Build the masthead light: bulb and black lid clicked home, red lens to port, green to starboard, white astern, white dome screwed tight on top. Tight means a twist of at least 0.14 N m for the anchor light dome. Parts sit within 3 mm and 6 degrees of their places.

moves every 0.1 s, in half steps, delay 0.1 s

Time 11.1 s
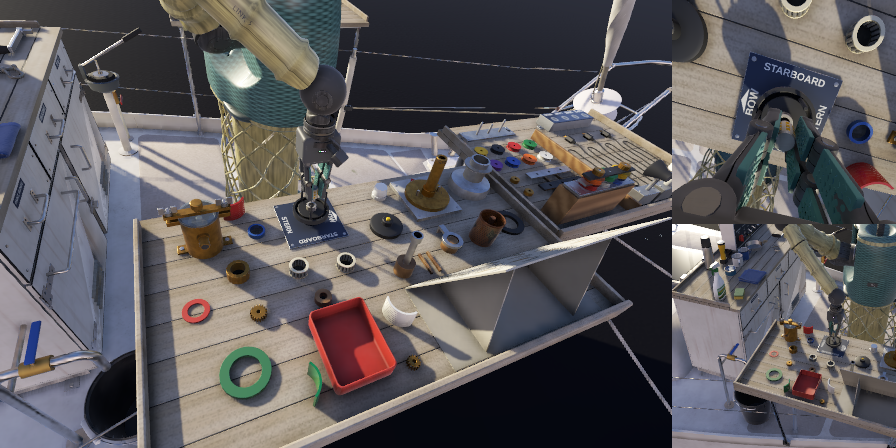C545 R504631408500600500407500463018e408502417

R500502503
R500508500
R500518500
R502526501
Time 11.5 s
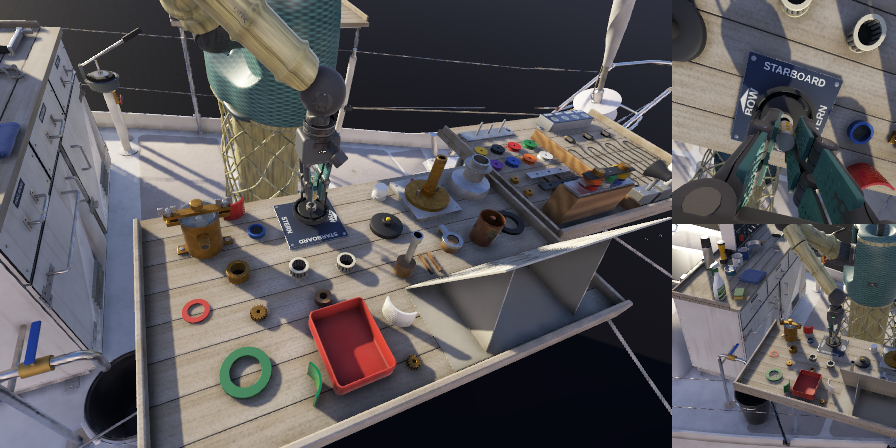C545 R504632408500600500407500463018e408502417

R502528501
R500524500
R500518500
hold
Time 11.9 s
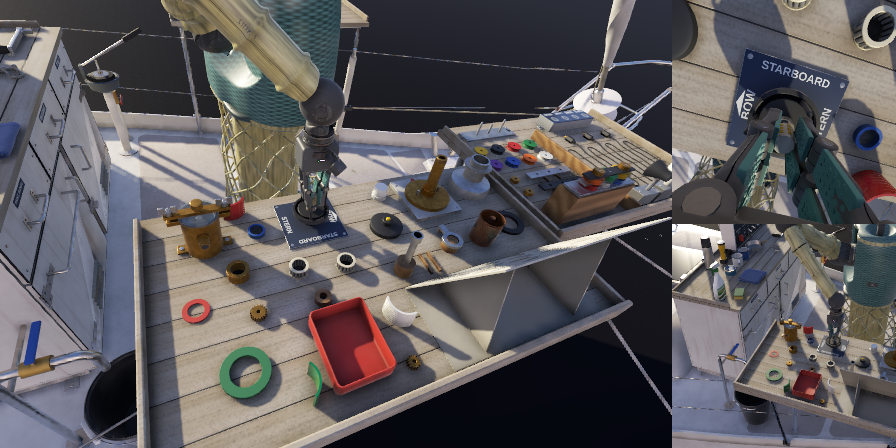C545 R504637408500600500407500463017e411503415

hold
hold
R502512501e502508494
R502522501e509512489
R500530500e513512487
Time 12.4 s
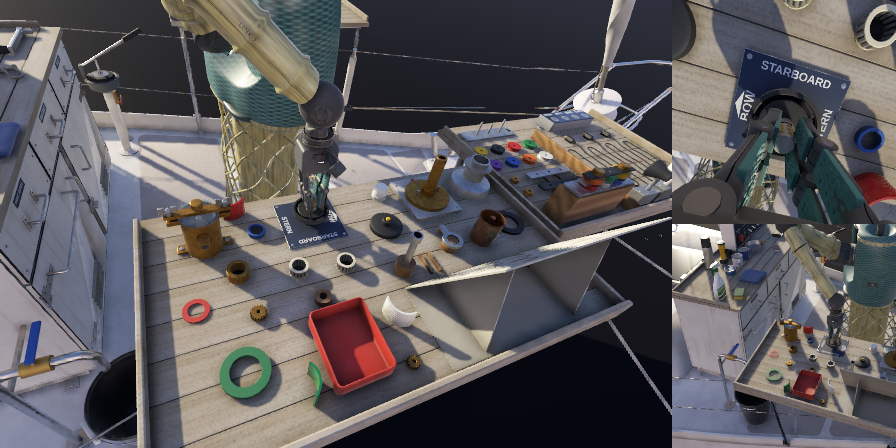C545 R504638408500600500407500463017e412504415

R500536500e514514488
R500536500e514514488
Re514514488
hold
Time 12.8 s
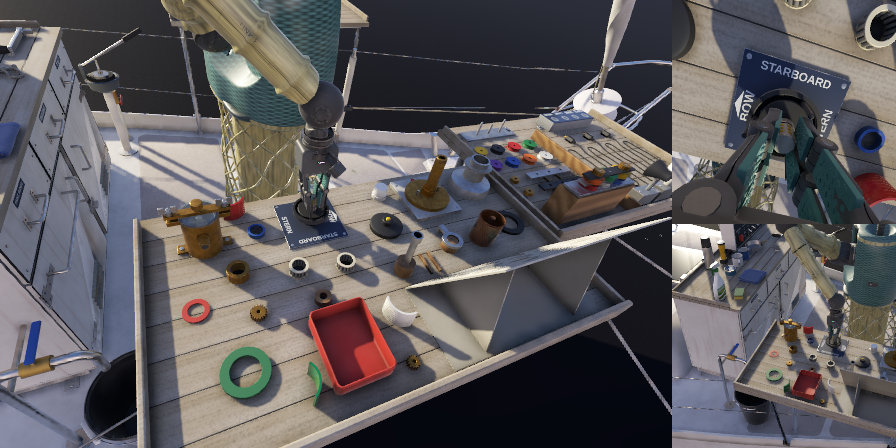C545 R504638408500600499407500463017e412504414

hold
R500520500
R500506500
R500498500
R502496501
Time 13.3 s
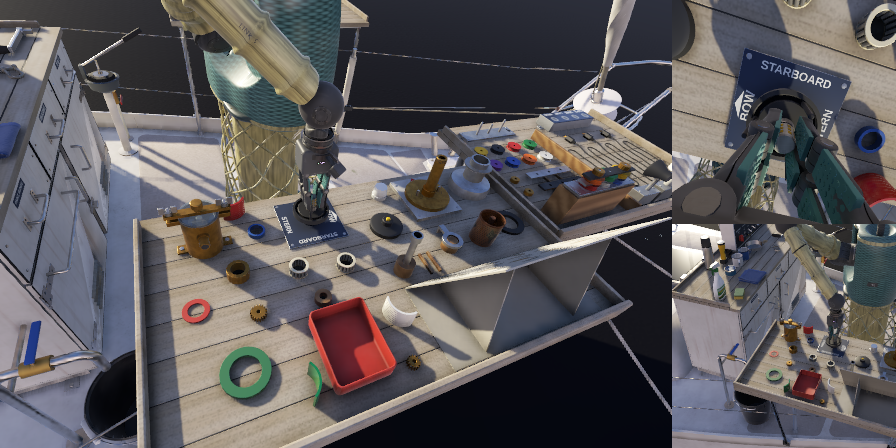C545 R504638408500600500407500463017e412504414

R502494501
hold
hold
R502494501500500500511
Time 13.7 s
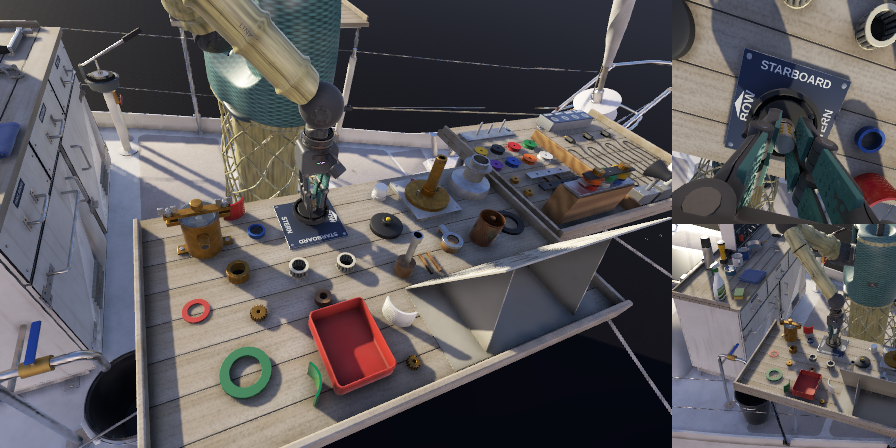C545 R504638408500600500407500463017e412504415

hold
hold
hold
hold
